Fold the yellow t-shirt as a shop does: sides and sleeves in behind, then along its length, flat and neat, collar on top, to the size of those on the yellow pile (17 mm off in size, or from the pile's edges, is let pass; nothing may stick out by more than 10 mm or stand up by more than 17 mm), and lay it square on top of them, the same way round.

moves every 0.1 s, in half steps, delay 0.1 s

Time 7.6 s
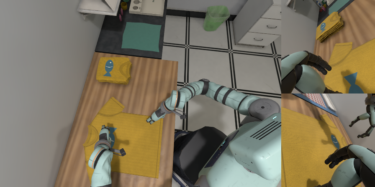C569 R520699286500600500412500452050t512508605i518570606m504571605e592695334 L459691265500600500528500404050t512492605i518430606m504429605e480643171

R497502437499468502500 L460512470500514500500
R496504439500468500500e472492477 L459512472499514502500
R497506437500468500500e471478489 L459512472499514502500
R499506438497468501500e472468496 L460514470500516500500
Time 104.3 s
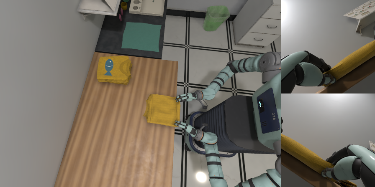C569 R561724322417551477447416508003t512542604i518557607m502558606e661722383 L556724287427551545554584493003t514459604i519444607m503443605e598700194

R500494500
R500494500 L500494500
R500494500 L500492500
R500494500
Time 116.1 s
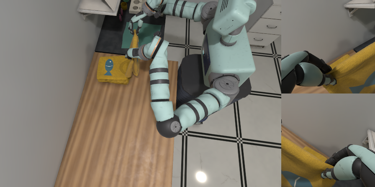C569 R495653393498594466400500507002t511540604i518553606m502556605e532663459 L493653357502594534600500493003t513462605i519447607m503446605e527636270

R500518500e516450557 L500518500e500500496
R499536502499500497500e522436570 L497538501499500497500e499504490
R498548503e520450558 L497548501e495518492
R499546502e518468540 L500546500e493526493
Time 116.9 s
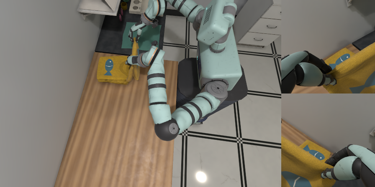C569 R494668393499594466400501507002t511540604i518553606m502556605e538648475 L492668357503594534600499494003t513462605i519447607m503446605e526641268

Re502494501
L503494499
hold
hold
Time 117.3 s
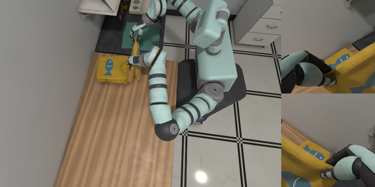C569 R495668393497594466400500507002t511540604i518553606m502556605e539646476 L493668357502594534600501493003t513462605i519447607m503446605e526642268

hold
hold
hold
hold
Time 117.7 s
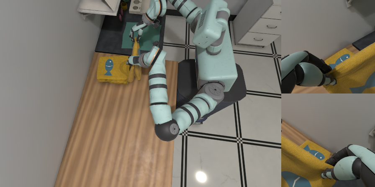C569 R495668393497594466400500507002t511540604i518553606m502556605e539646476 L493668357502594534600500493003t513462605i519447607m503446605e526642268

hold
hold
hold
hold
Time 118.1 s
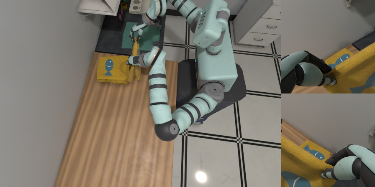C569 R495668393497594466400500507002t511540604i518553606m502556605e539646476 L493668357502594534600500493003t513462605i519447607m503446605e526642268

hold
hold
hold
hold
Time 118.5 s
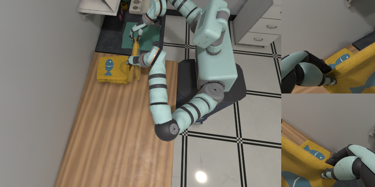C569 R495668393497594466400500507002t511540604i518553606m502556605e539646476 L493668357502594534600500493003t513462605i519447607m503446605e526642268

hold
hold
R493496500498498499500 L496498500
R486496500499498497500 L487498499499498497500
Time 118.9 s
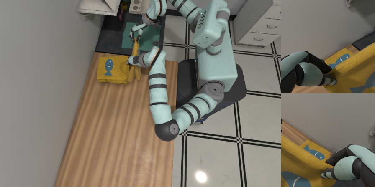C569 R495668393497594466400500507002t511540604i518553606m502556605e539646476 L493668357502594534600500493003t513462605i519447607m503446605e526642268

R476498501499498497500 L477498499500498496500
R467498500499496497500 L467496500500498496500
R462498500500496496500 L462496500499498494500
R462498500499498494500 L464498501499498494500
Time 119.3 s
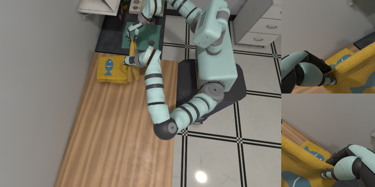C569 R490668393500594465400502505002t511540604i518553606m502556605e537648475 L487668357504594534600498495003t513462605i519447607m503446605e524643269

R462500500499498494500 L464500501500498496500
R463500503500500496500 L464500501500498496500
R464500501500500496500 L464500501500500493500
R464502501500500493500 L462502500500500493500
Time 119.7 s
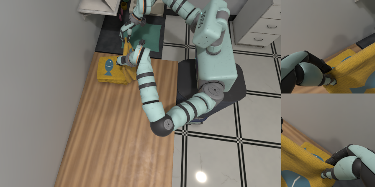C569 R480668393506594465400508504002t511540604i518553606m502556605e533650470 L478668358509594534600492496003t513462605i519447607m503446605e521645274

R462504500500500493500 L464506501499500494500
R464506501499500494500 L467506500500500496500
R468508501499500494500 L469506500500500496500
R473508502500500496500 L474506500500500496500
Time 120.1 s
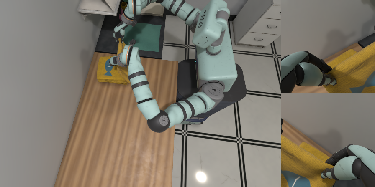C569 R471670394511593465401514503002t511540604i518553606m502556605e529652466 L470670358514593534599487496003t513462605i519447607m503446605e518647277

R480506502 L481506500500500496500
R487502499499502497500 L488504500
R496500500 L496500500
L500498500500498500500
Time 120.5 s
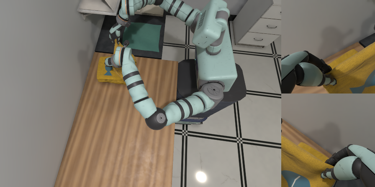C569 R467672394514593465401516504002t511540604i518553606m502556605e528653464 L465672358516593534599484495003t513462605i519447607m503446605e517648279

hold
hold
hold
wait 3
R503496499
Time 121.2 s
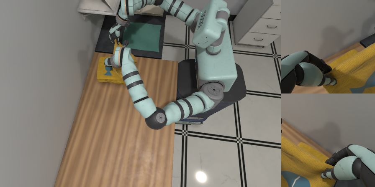C569 R467672394514592464401516504002t511540604i518553606m502556605e528653464 L465672358516593534599484496003t513462605i519447607m503446605e517648279

hold
R498498499 L500498500
R493502500 L493502500499500497500
R486506500499498497500 L486506500
R478510501500498496500 L478510501500500496500
R474516500502500494500 L474514500502500494500
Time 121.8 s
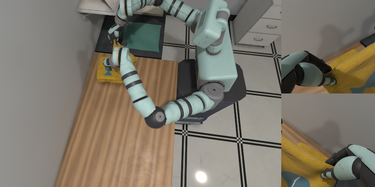C569 R465673394515592464402517504002t511540604i518553606m502556605e527654463 L463673358517593533598483496003t513462605i519447607m503446605e516649281

R471520501500502493500 L471520501500500493500
R468522501500500493500 L469522500499500494500
R468524501499500494500 L469524500499500494500
R470526502500502496500 L471526501500500493500
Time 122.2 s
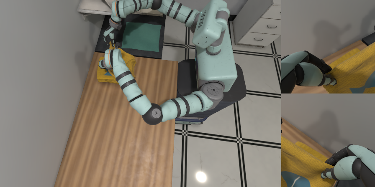C569 R458677394520591465403523503002t511540604i518553606m502555605e524656458 L456678358522592533597478496003t513462605i519447607m503446605e514652285

R467534507502502494500 L468530506
R466542509500500493500 L466534509500500496500
R490506508498500499500 L492504509498500499500
L507486507
